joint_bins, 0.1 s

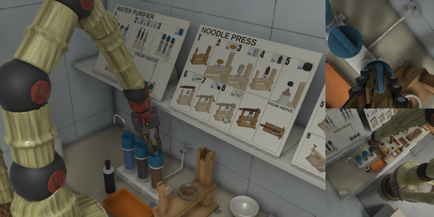R joints -22 2 35 112 -18 15 -18, 504 171 244, 28 3 -96, 81 -54 23, 14. Torso joints 340. Camera -119 -680 992, 54 69 -48, 79 -61 -1

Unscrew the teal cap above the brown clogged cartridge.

128 132 122 131 125 127 90 24 128
